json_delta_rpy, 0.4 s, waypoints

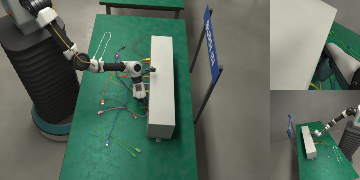R 290 -696 41, 21 -19 -96, -63 -78 2, 0, tips 15 35 107, 19 55 109, 6 46 62, -10 43 56, -22 42 51. Base. Camera -330 -1269 1344, 39 42 -82, 76 -64 3

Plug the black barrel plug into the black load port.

{"arm": {"position": {"x": 6.0, "y": -2.5, "z": 3.2}, "rotation": {"roll": -0.2, "pitch": -0.4, "yaw": -0.1}, "thumb": {"thumb_x": 6.3, "thumb_y": 23.4, "thumb_z": -17.7}, "index": {"index_x": 7.2, "index_y": -26.8, "index_z": -25.0}, "middle": {"middle_x": 0.0, "middle_y": 0.2, "middle_z": -0.3}, "ring": {"ring_x": -0.1, "ring_y": 0.0, "ring_z": 0.0}, "little": {"little_x": 0.3, "little_y": 0.7, "little_z": -0.6}}, "base": {"forward": 0.1, "left": -0.1, "turn_left": 0.0}}
